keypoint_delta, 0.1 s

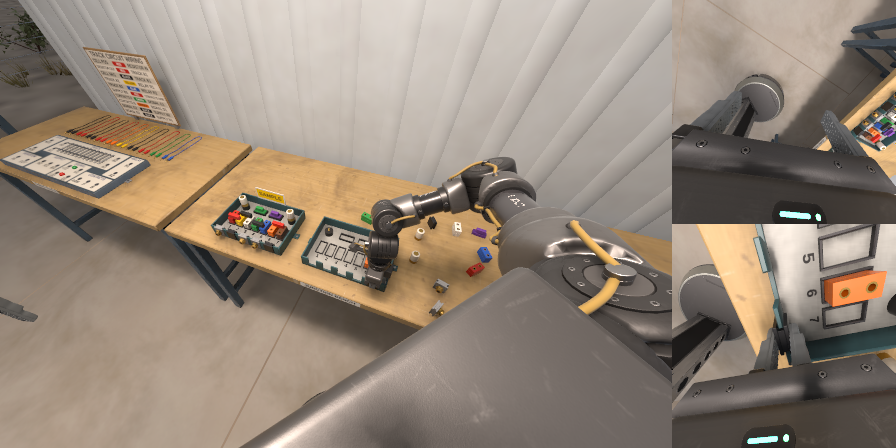R 124 715 372, 0 100 0, 36 0 93, 16. L -506 384 79, 0 100 0, 7 0 100, 110. Base. Head -28 49. Camera 756, 0 75 66, 100 0 0

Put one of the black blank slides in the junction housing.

R500502500496500491504500509 L500500500 B500500500
